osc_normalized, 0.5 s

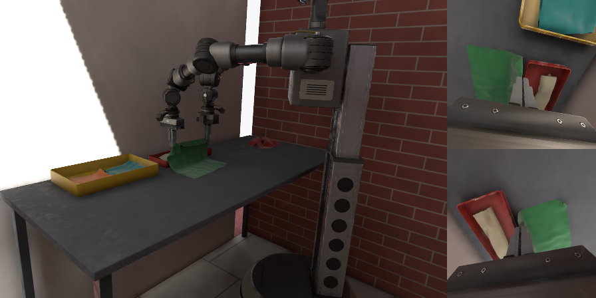R 511 -136 115, 2 3 -100, -86 51 0, 2. L 623 55 115, -2 -3 -100, 86 -51 0, 1. Base. Camera 178 1352 448, 16 -96 -25, -98 -17 4

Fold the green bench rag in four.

[0.000, 0.000, 0.000, 0.000, 0.000, 0.000, 1.00, -0.004, 0.000, -0.003, 0.000, 0.000, 0.000, 1.00, 0.000, 0.000, 0.000]
